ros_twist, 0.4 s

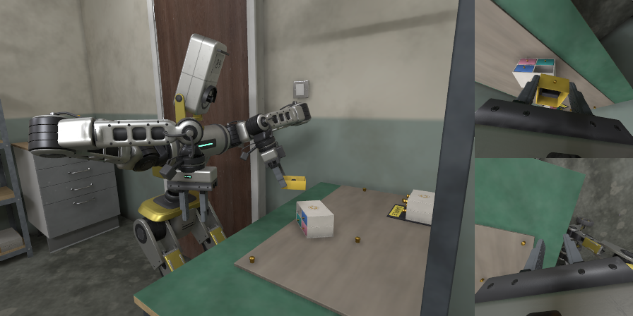R 349 -270 154, 0 0 -100, -89 -45 0, 36. L 380 98 154, 35 20 -91, -49 87 1, 55. Base. Camera 844 -687 434, -63 75 -21, 77 64 -3

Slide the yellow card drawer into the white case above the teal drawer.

right_twist: {linear: {x: 0.000, y: 0.000, z: 0.000}, angular: {x: 0.00, y: 0.00, z: 0.00}}
right_gripper: {position: 0.036}
left_twist: {linear: {x: -0.041, y: -0.157, z: -0.098}, angular: {x: 0.01, y: -0.03, z: 0.50}}
left_gripper: {position: 0.052}
cmd_vel: {linear: {x: 0.000, y: 0.000}, angular: {z: 0.000}}
